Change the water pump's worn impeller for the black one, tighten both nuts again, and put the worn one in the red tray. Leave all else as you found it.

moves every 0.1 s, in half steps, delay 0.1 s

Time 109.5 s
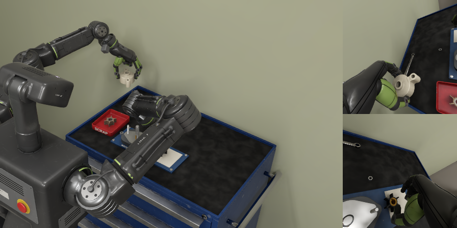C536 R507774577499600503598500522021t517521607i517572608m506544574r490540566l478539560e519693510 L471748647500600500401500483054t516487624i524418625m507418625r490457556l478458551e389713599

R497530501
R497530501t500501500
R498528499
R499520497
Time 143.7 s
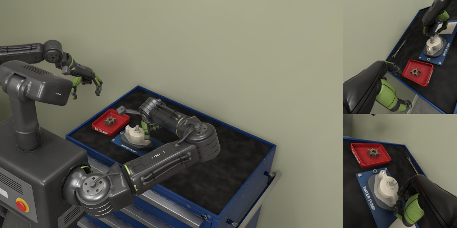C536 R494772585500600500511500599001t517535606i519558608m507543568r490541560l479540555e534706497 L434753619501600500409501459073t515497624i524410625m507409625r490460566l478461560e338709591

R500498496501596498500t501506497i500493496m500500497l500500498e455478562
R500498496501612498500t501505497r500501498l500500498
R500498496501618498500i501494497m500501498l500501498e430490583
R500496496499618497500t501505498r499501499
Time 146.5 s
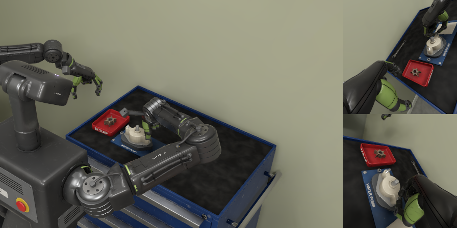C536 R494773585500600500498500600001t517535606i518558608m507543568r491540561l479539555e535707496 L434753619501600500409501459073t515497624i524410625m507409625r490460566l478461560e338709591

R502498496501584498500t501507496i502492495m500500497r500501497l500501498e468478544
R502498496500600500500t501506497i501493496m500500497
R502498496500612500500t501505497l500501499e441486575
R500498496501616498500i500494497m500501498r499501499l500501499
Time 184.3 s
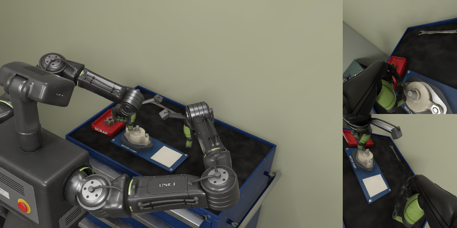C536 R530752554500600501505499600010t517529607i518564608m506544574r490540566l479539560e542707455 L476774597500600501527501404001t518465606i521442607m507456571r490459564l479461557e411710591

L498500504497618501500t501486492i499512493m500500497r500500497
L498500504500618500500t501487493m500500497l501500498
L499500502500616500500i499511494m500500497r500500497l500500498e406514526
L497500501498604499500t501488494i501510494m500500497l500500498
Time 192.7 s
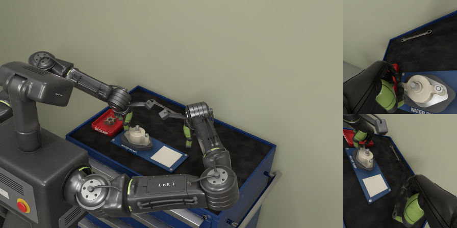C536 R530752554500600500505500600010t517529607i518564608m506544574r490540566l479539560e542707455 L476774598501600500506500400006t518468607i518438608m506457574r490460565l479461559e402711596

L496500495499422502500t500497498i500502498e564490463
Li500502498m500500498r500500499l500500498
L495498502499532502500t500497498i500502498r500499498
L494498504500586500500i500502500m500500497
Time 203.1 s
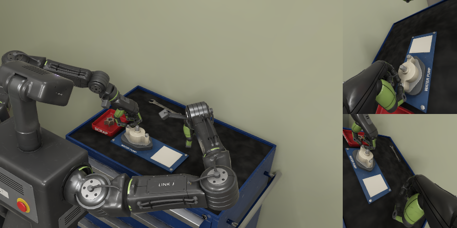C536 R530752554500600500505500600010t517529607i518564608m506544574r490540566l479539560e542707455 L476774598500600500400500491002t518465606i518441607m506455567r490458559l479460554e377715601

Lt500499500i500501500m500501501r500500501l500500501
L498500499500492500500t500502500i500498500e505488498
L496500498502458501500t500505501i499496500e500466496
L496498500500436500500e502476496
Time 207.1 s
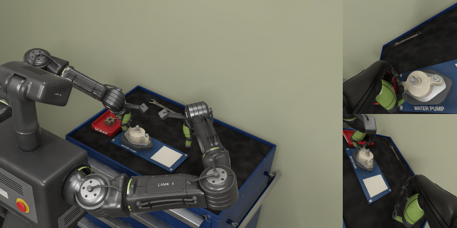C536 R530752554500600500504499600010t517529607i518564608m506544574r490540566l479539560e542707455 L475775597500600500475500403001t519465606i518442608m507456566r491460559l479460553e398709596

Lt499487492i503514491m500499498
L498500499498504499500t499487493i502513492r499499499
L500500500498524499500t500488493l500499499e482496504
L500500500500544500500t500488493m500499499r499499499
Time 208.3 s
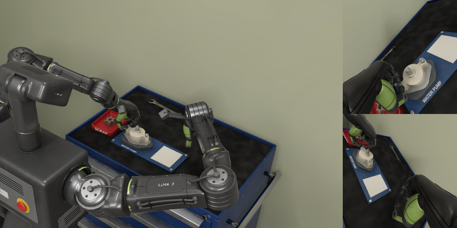C536 R530752554500600500505499600010t517529607i518564608m506544574r490540566l479539560e542707455 L476775598501600501422501437003t520466606i518441608m507455563r490457556l478458551e383710600

L496500498500488500500t498493497i501507496
L496500498499478502500t501500500i500501500
L496496498t501502500i500498500
L496490500500494500500t501505501i499496500e504490497
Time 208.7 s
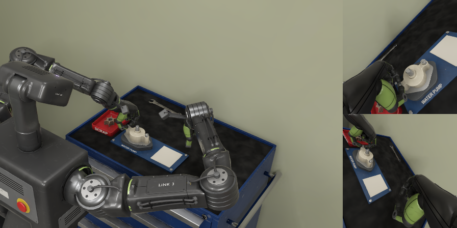C536 R530752554500600500505500600010t517529607i518564608m506544574r490540566l479539560e542707455 L476775597500600500429500430003t520466606i518441608m507455563r490457556l478458551e385710600

L491474500t500505500i499495500e495484497
L484458501t499503500m500501502r500501501l500501501e486480497
L466444505500498500500t498500500m500501505r500501502e463472497
L444436509500496500500t497504500i499494499m500501506r500502506l501502505e444470496
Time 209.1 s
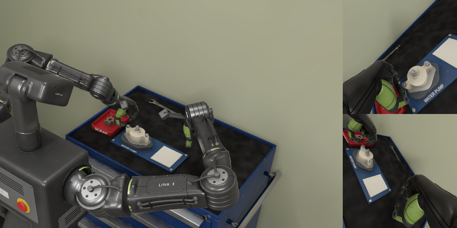C536 R530752554500600501505499600010t517529607i518564608m506544574r490540566l479539560e542707455 L474768598500600500430500429010t520471607i517436609m507455564r490457556l478458551e383707599

L420434515500494500500t496513502i498485500m500500506r500501504l500501503e420474495
L403436518498492499500m500500506r500502507l501502506e403480491
L406446517498492499500t498511501m500500505r500501505
L416454515500494500500l501501504
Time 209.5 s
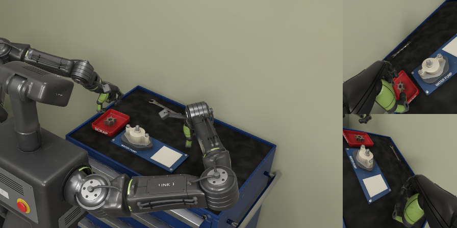C536 R530752554500600501504499600010t517529607i518564608m506544574r490540566l479539560e542707455 L456755601501600500433501425028t516482608i516423609m507456571r490460563l479461556e366701597

L441468510m500500502r500500502
L465480507499498502500
L485490503
L496496500
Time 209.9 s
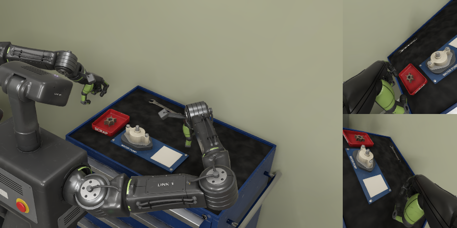C536 R530752554500600500505500600010t517529607i518564608m506544574r490540566l479539560e542707455 L445749603501600500435500424032t516486608i516421609m507456574r490460566l479461559e352701595

hold
hold
hold
hold
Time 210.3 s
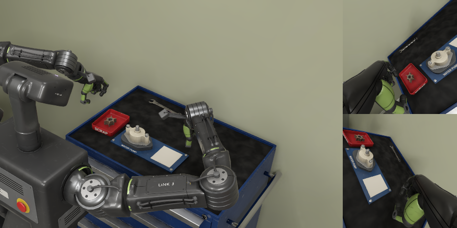C536 R530752554500600500505500600010t517529607i518564608m506544574r490540566l479539560e542707455 L445749603500600500435500424032t516486608i516421609m507456574r490460566l479461559e352701595

hold
hold
hold
hold
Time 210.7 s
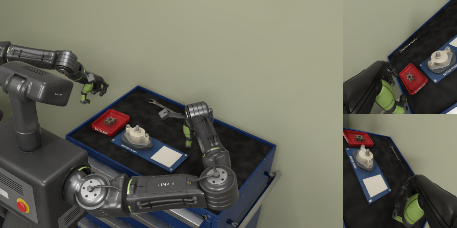C536 R530752554500600500505500600010t517529607i518564608m506544574r490540566l479539560e542707455 L445749603500600500435500424032t516486608i516421609m507456574r490460566l479461559e352701595

done
